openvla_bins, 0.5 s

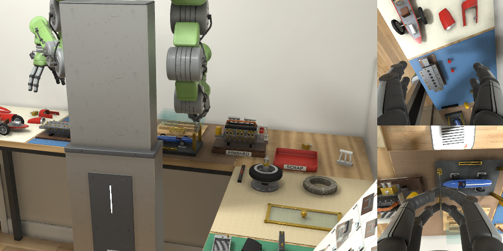R 36 -33 1867, -2 94 34, -97 -10 23, 0, tips 18 -5 145, 18 7 146, -18 7 146, -18 -5 146. L -622 -178 2058, 0 94 34, 59 -27 76, 126, tips 18 74 147, 18 -74 147, -18 -74 147, -18 74 147. Base. Camera 733, 0 -94 -34

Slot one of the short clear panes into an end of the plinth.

128 161 140 128 128 128 0 128 128 128 128 128 128 128 128 128 128 128 128 128 128 128 128 128 128 255 128 128 128 128 128 128 128 128 128 128 128 128 128 128 128
